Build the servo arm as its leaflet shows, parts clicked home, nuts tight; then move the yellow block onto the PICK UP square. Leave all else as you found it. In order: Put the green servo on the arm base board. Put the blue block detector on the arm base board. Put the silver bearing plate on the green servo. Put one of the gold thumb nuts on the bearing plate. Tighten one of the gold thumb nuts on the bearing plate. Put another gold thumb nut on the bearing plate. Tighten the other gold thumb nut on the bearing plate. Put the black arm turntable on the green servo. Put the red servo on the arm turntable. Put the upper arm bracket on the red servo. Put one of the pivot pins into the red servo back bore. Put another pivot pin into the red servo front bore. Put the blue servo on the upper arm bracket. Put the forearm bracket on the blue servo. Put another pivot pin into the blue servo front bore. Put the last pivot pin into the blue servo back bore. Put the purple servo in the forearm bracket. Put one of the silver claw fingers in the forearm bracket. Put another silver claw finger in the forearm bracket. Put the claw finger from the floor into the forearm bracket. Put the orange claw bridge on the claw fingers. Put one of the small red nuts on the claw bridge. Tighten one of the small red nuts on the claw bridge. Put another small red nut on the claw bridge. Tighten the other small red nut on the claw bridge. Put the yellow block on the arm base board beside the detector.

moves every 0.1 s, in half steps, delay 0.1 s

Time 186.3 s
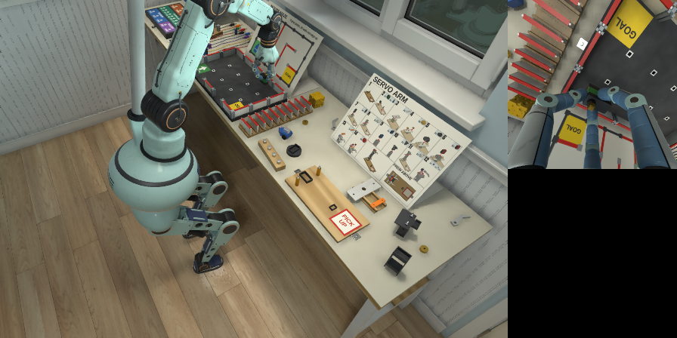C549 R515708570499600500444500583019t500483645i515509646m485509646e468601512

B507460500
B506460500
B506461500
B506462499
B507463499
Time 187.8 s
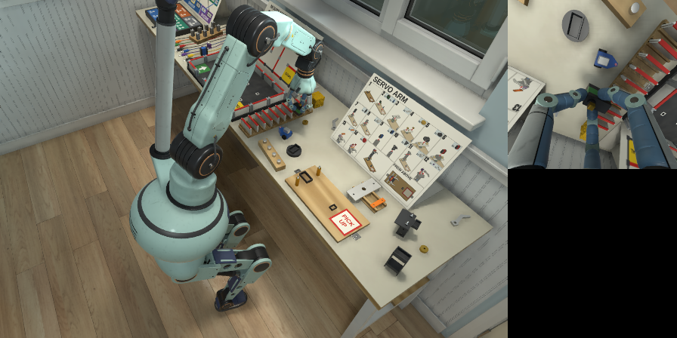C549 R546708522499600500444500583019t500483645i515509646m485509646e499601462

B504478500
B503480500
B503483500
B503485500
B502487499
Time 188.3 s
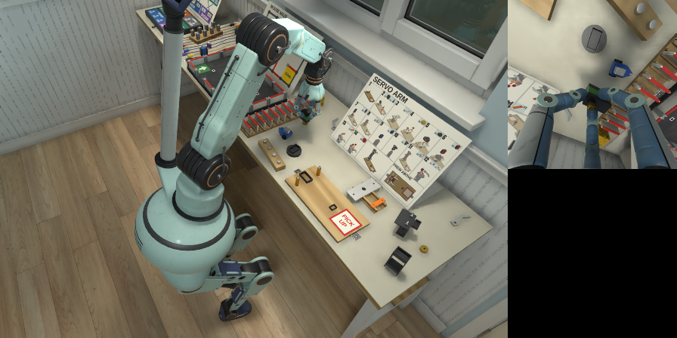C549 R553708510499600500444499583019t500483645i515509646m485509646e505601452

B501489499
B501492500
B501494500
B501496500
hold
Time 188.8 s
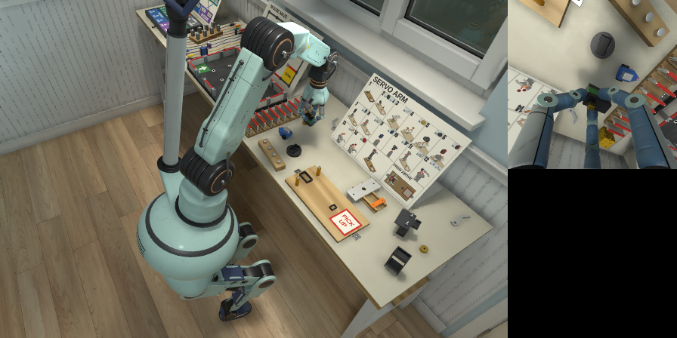C549 R556708506499600500444500583019t500483645i515509646m485509646e508601447

hold
hold
R498504478
R498508453
R495512429500502500500
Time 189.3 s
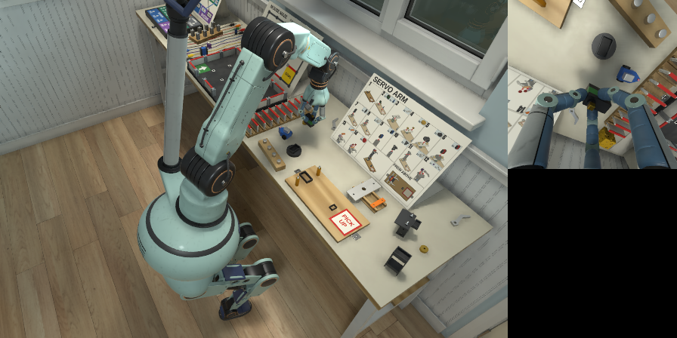C549 R556708505499600500444500583019t500483645i515509646m485509646e508601446

R493516413
R493516405500502500500
R493516405500504500500
R492518403
R493518405498502501500
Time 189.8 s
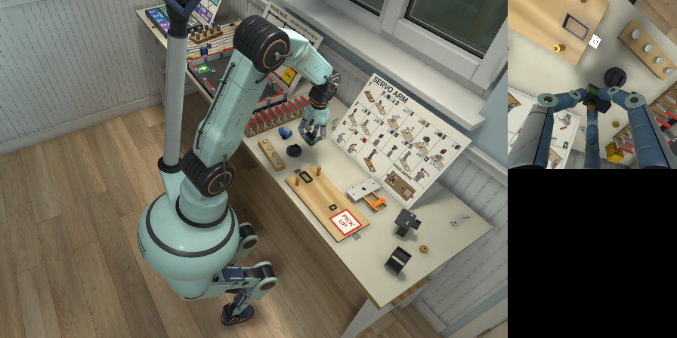C549 R555712481499600501446499584019t500483645i515509646m485509646e504595435

R494516408i484493492m517494491
R494516415498502501500
R495518437
R497524459
R499528482
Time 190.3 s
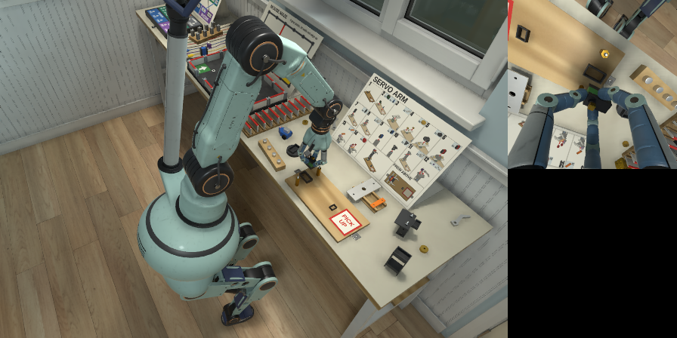C549 R553717459499600501447499585019t500483645i516509646m485509646e500592428

R501530496
R500528500
R500522500
R500512500
hold
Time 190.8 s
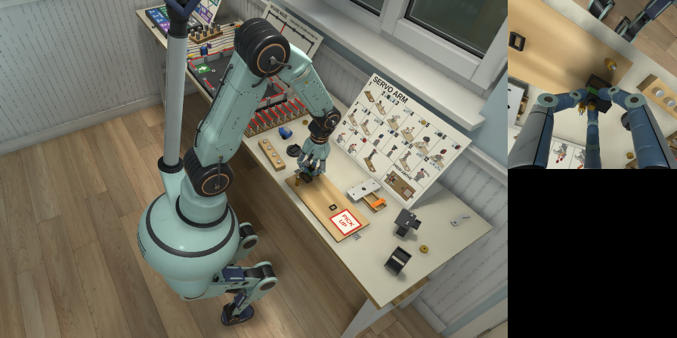C549 R553725455499600500447499585019t500483645i516509646m485510646e504595430

Ri483493492m516492492
hold
hold
R493502496502502499500
R486504493504504501500
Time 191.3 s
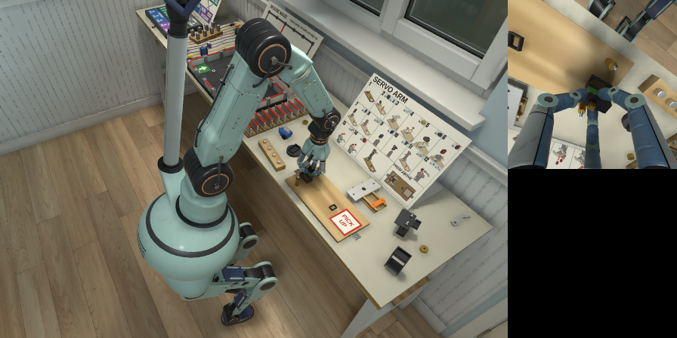C549 R553725455499600500447499585019t500483645i515510646m485509646e505595430

R489504497
hold
R500504500
R500508500
R500514500
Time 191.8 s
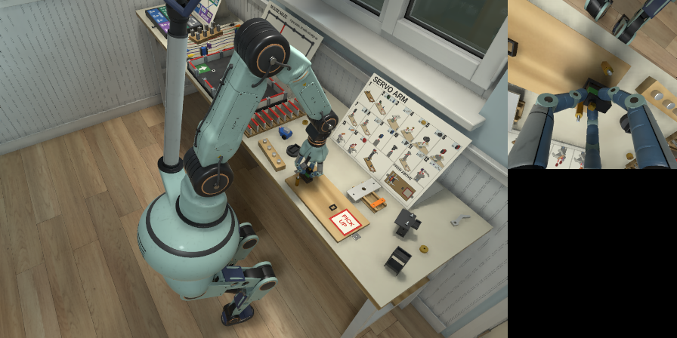C549 R551726454498600502449498586019t500483645i515510646m485509646e504594430

R500516500
R500514500
R500510500
hold
hold
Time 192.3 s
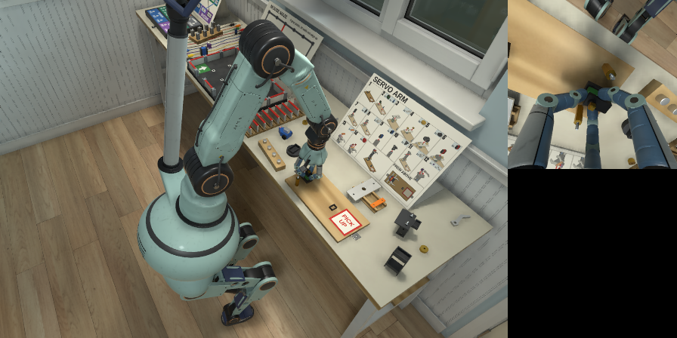C549 R551730454498600502449497586019t500483645i515510646m485509646e507596431

hold
R500504500t500505498i491496496m509496496
Rt500499500i499500500m501500500
Rt500498500i502501500m498501500
Rt500496500i503502500m496502500
Rt500493501i506504500m493504500
R500500500t500492501i507504500m493504500
Rt500495501i505502500m495502500
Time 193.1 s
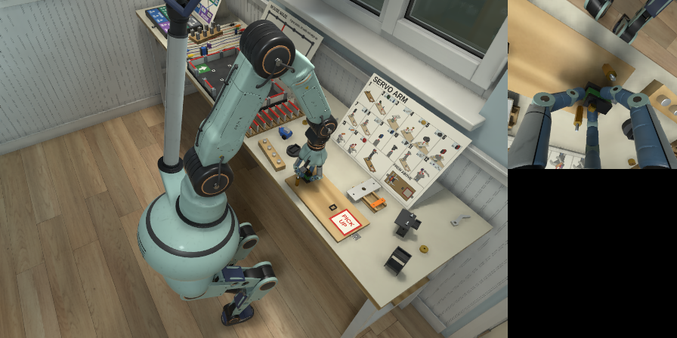C549 R551730454498600502449497586027t500479645i519511646m481511646e507596431

Ri502501500m498501500
Rt500499500
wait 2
R500484500
R500466500
R499458504
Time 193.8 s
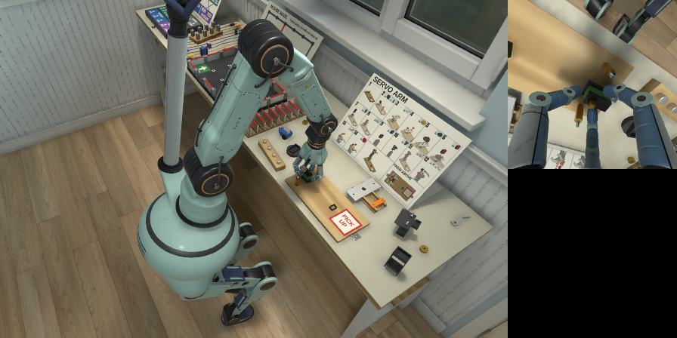C549 R551727454498600502449498586038t500473646i523514646m477514646e506595431

R499458511500504500500t500504500i496497500m504498500
R498466530500510500500
R497476549498514501500t500504500m504498500
R495478568499518502500t500504500i496498500m504498500
R495478582501524502500t500501500i498499499m502499499
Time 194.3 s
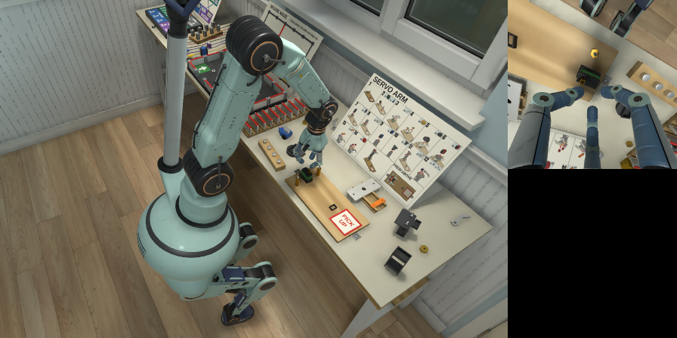C549 R551719460499600501455498589030t500477646i520511646m480512646e500593429

R496478584500526500500t500505498i492496497m507496497
R495478580500524500500t500502499i497498499m503498499
R496482563500518500500t500506498i492496497m508495497
R497488544502514501500t500499502i502501502m498501502
R498494523t500501500i497498499m502499499
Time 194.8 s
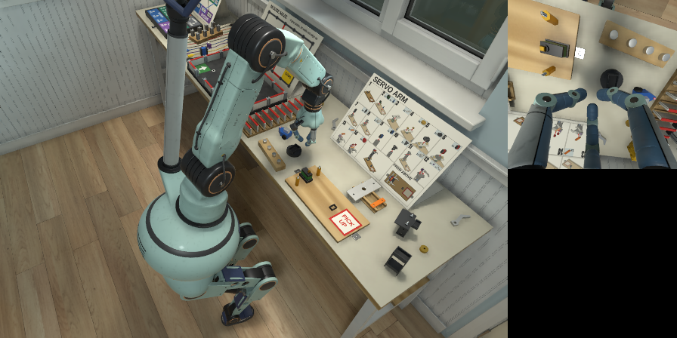C549 R549713482499600501476499597016t500483645i513508644m487508644e501594435

Rt500497501i504502502m496502502
R500500500500500500500t500499501
Ri504502502
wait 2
B500501500
B500503500
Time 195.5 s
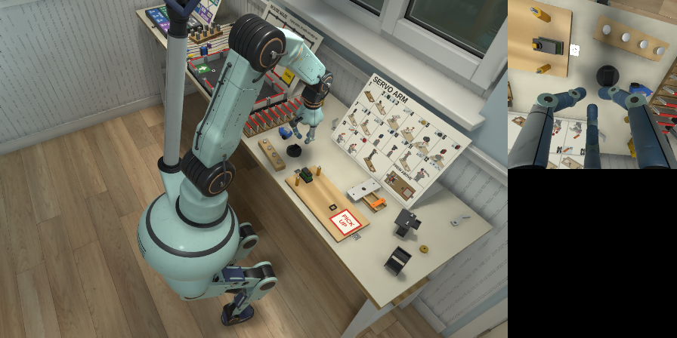C549 R549712484498600501478498597022t500481647i517509647m484509646e502595436

B500505500
B500507500
B500509500
B500511500
B500513500
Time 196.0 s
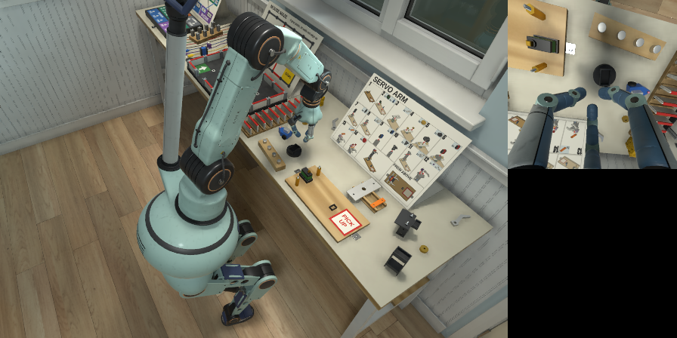C549 R548712487498600502478498597022t500481647i517509647m484509646e500595438

B500515500
B500517501
B500519501
B500521500
B500523500
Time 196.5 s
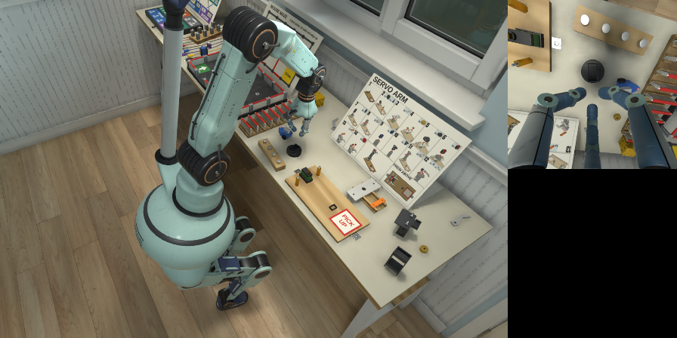C549 R544712495498600501477498597022t500481647i517509647m484509646e497595446

B500524500
B500525500
B499527500
B499529501
B500531501
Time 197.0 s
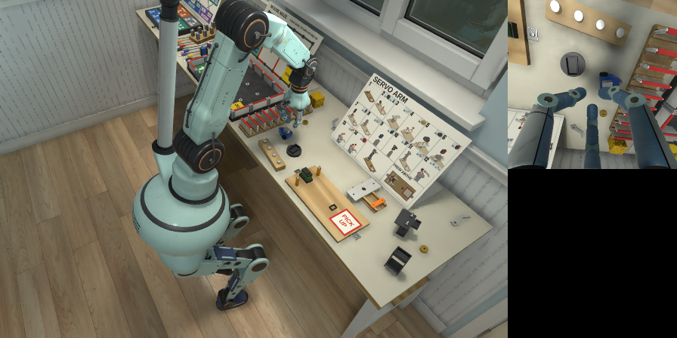C549 R539712507498600502477498597022t500481647i517509647m484509646e492595459

B500532500
B500533500
B500533500
B500535501
B500536501
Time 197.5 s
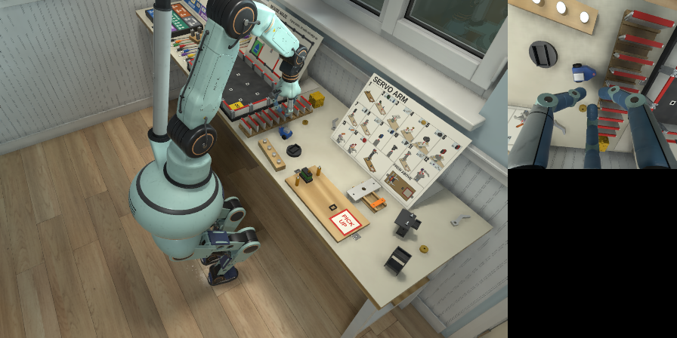C549 R532712524498600501477498597022t500481647i517509647m484509646e485595475

B500537501
B499538500
B499539500
B500539500
B500539501
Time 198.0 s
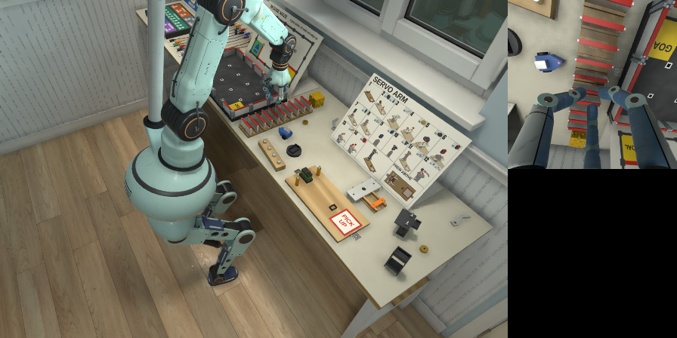C549 R524712543498600501477498597022t500481647i517509647m484509646e477595494

B500540501
B500540500
B500540500
B500541501
B500541501
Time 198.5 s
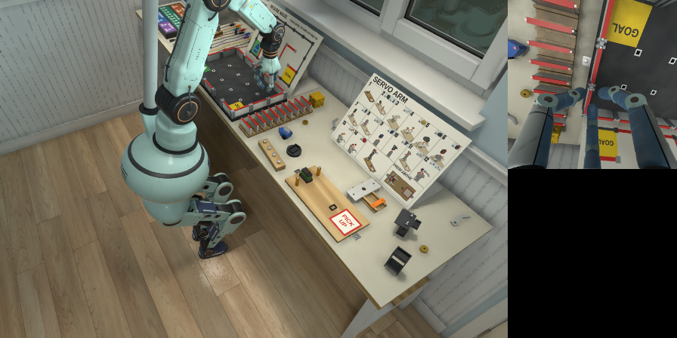C549 R516712561498600501477498597022t500481647i517509647m484509646e468595514

B499540500
B499540500
B500539501
B500539501
B500539500
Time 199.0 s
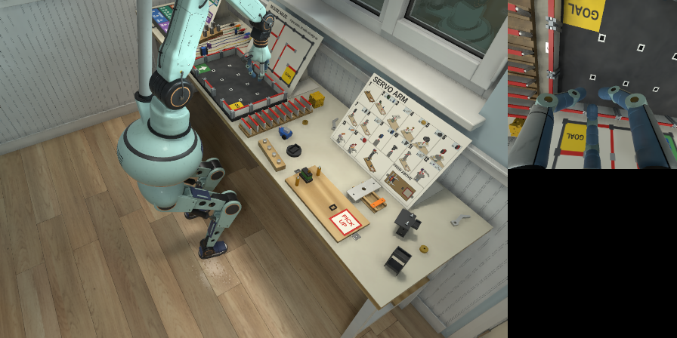C549 R507712581498600501477498597022t500481647i517509647m484509646e459595534

B500538500
B500537501
B500536501
B500536500
B499534500
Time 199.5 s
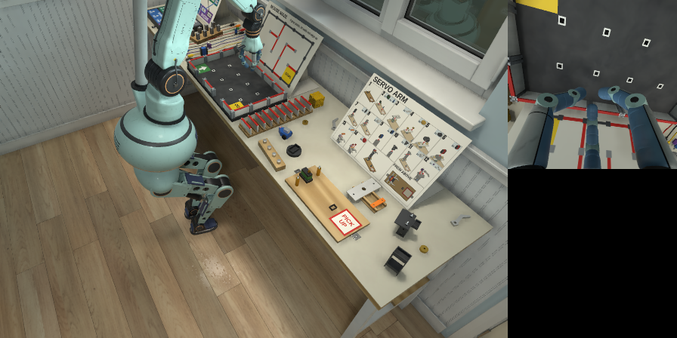C549 R499712601498600501476498597022t500481647i517509647m484509646e451595553

B499533500
B500532501
B500531501
B500529500
B500527500
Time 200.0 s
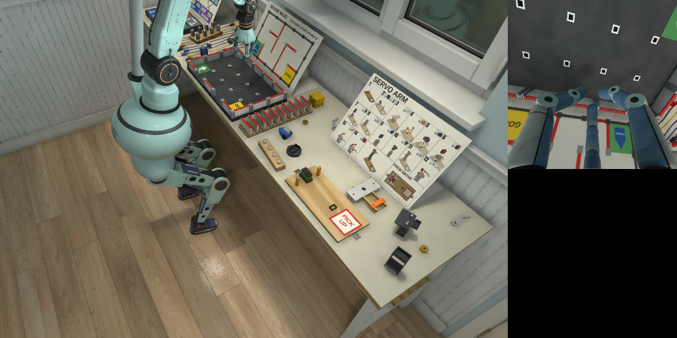C549 R490712619498600501476498597022t500481647i517509647m484509646e444595570

B500526500
B500524500
B500522500
B500521501
B500519501
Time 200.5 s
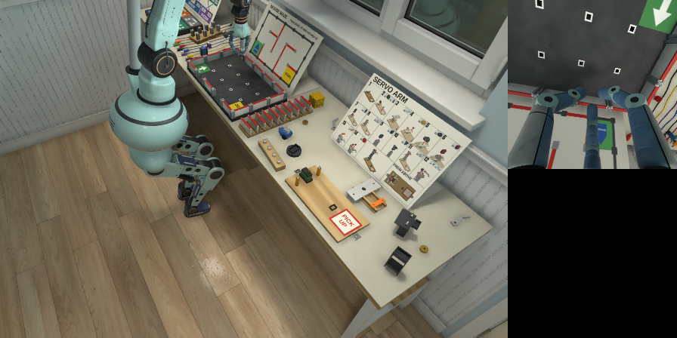C549 R485712632498600501476498597022t500481647i517509647m484509646e438595582

B500518500
B500516500
B499514500
B499511500
B500509500
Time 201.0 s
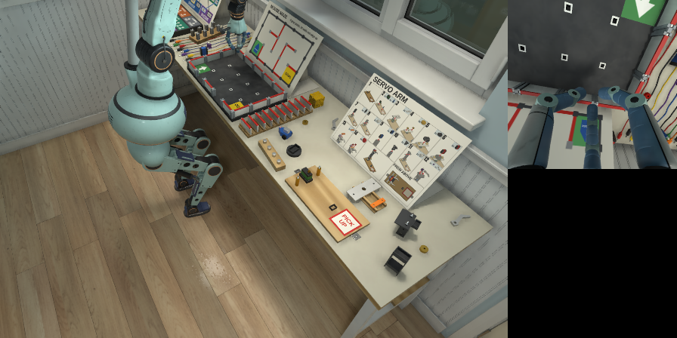C549 R481712641498600501476498597022t500481647i517509647m484509646e434595591

B500507500
B500506500
hold
hold
hold
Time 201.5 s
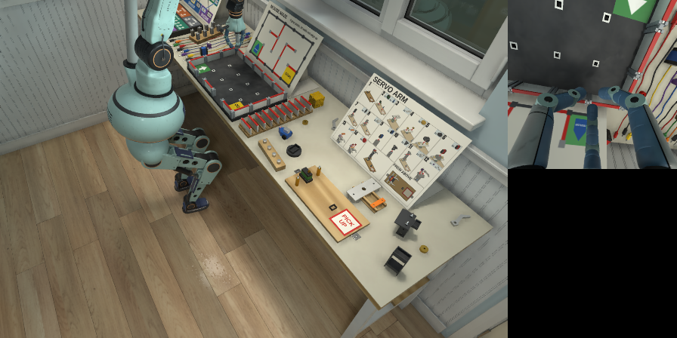C549 R479712644498600501476498597022t500481647i517509647m484509646e433595594

hold
hold
R499502525500508500500
R500506552500516500500
R499510579498524501500
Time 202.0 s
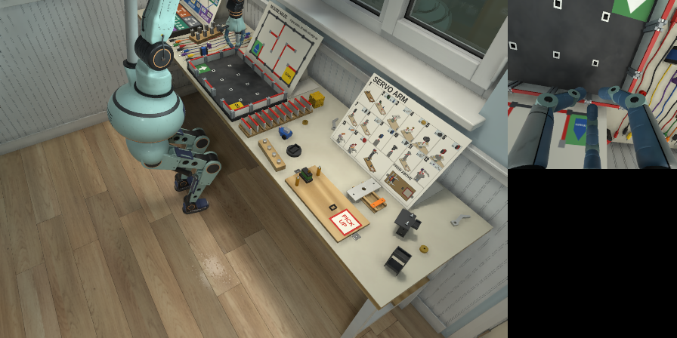C549 R479712645498600502479498598022t500481647i517509647m484509646e433595595

R497510596500530500500
R497510604500534500500
R498512606500534500500
R498512606500534500500
R498512606502534499500
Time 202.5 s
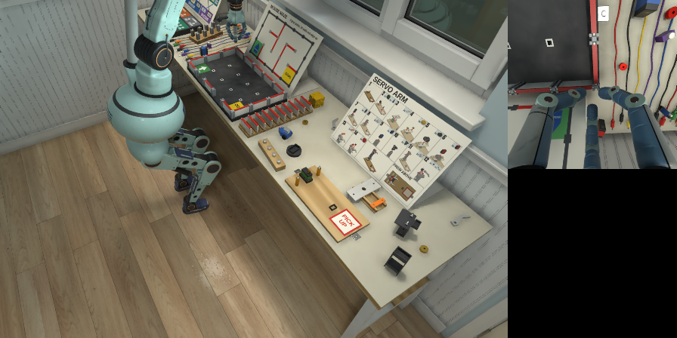C549 R478715671499600500506500600022t500481647i517509647m484509646e439603610

R497510604502534499500
R497510604500534500500
R498512606500532500500
R498512606502532499500
R498512606502534499500
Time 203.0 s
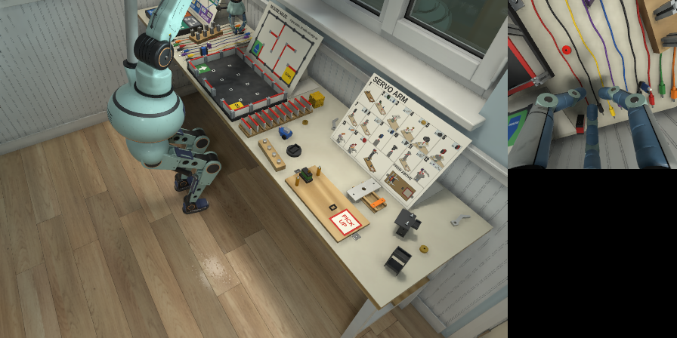C549 R477718700499600500537501593022t500481647i517509647m484509646e443618629

R497512602502532499500
R497510590501528498500
R499510575501524498500
R500516548502516499500
R500524523
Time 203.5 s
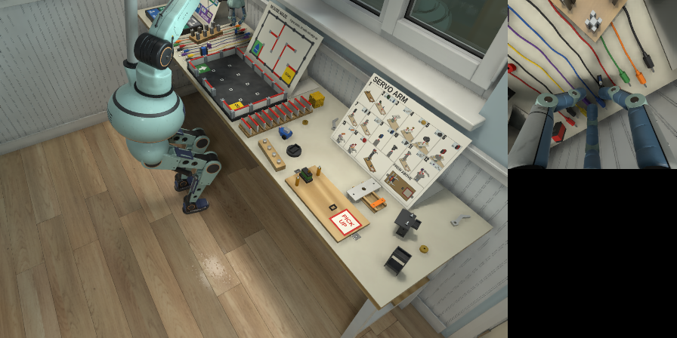C549 R476721726500600500562500578022t500481647i517509647m484509646e442641647

hold
R501504502
hold
hold
hold
R502508499500488500500
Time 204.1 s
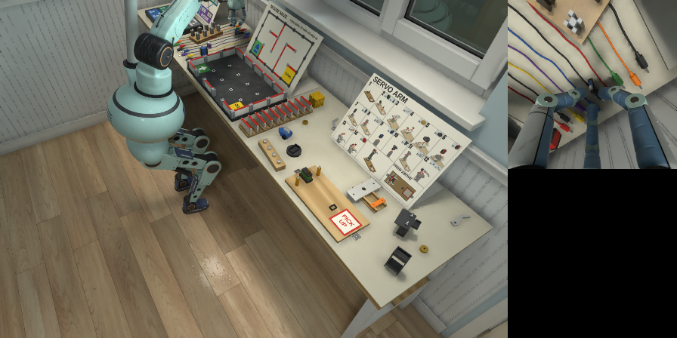C549 R476724729499600501564500577022t500481647i517509647m484509646e442646649

R502514499500476500500
R502520499500468500500
R502522499500468500500
R502524501500476500500
R502526501500486500500
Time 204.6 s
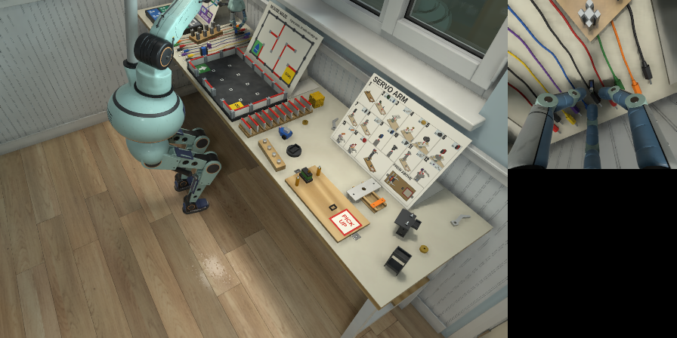C549 R477728728499600501546500589022t500481647i517509647m484509646e443648650

R502524499500492500500
R500522500
hold
R500504500
hold
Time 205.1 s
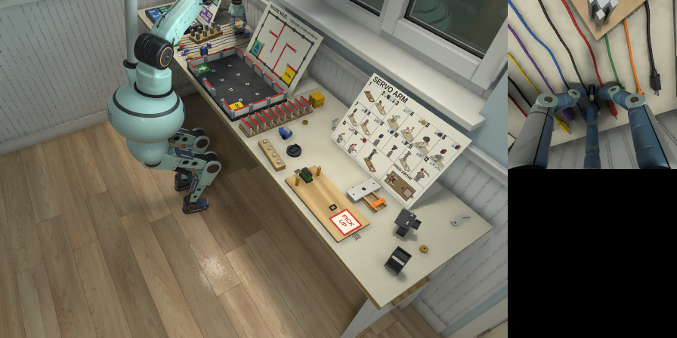C549 R477734729499600500540500592022t500481647i517509647m484509646e443651651

Rt500506500i495497500m503498501
hold
Rt500506500m504498501
Rt500506500i495497500m505497500
Rt500506500i495497500m505497500
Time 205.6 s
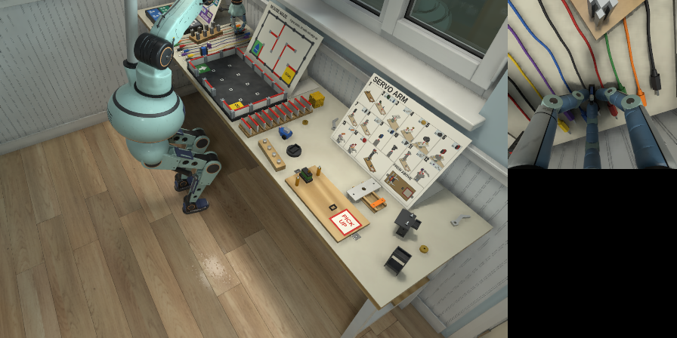C549 R477734729499600500540500592013t500487647i512507647m486508647e443651651

Rt500506500i495497500m506497500
Rt500506499i494497499m506497499
Rt500500499i499499499m506497499
Rt500504498i495497497m504498498
Rt500508496i490494494m508495495
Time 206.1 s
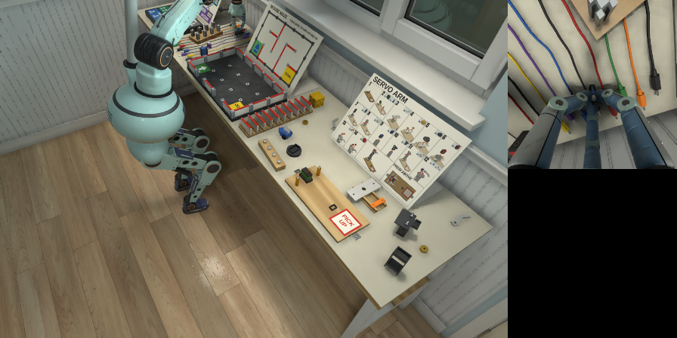C549 R477734729499600500540500592004t500491647i509506648m492505648e443651651

Rt500511495i487492492m510494493
Rt500509496i489493494m508495495
Rm508495495
Ri490493494
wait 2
R500482500
